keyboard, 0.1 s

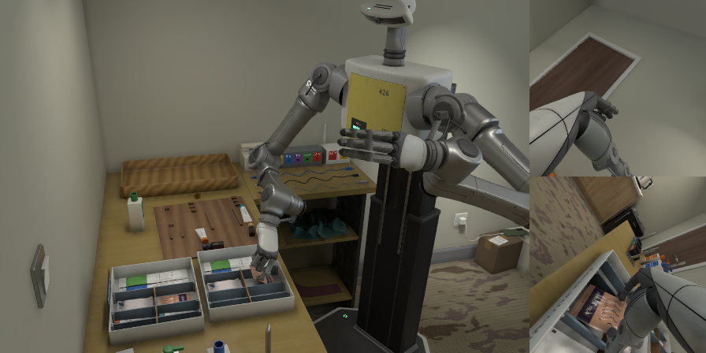R -14 873 1211, -43 90 -4, 18 4 -98, 33, tips 14 16 127, 16 84 127, 7 47 71, -11 45 63. L 174 321 887, -94 2 33, 32 35 88, 104, tips 9 10 133, 25 -112 135, 7 -113 135, -11 -113 131. Base. Camera 930, 0 41 91, 100 -1 0

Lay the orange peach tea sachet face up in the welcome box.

R> x15
